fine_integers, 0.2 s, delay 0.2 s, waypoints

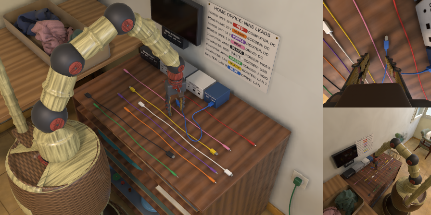R 616 -51 724, 0 0 -100, 91 -42 0, 53. Base. Camera -301 -990 2063, 46 53 -71, 73 -68 -2
61614,-5062,72424,-26498,-16851,16,5267,0,0,0

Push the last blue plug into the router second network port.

61335,-5077,72611,-26459,-16832,63,5241,40,65,2
